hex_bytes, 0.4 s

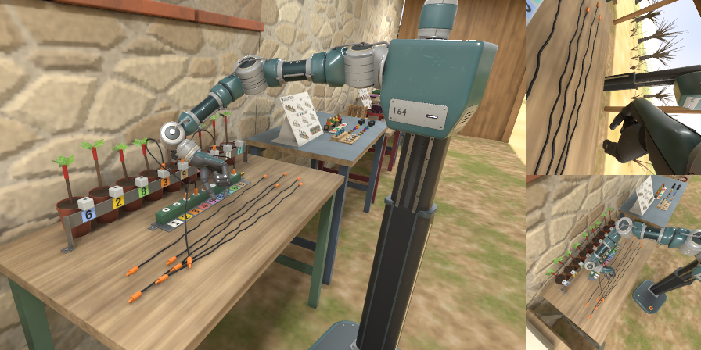R -107 415 867, 29 80 -52, 89 -3 45, 10, tips 15 29 125, 15 65 125, 6 44 74, -10 40 66, -21 39 59. Base. Camera 558, 2 37 93, 100 -6 0

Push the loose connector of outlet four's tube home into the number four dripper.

77E81087485573E882E52800800800800800800800800800800800800800800800800800800
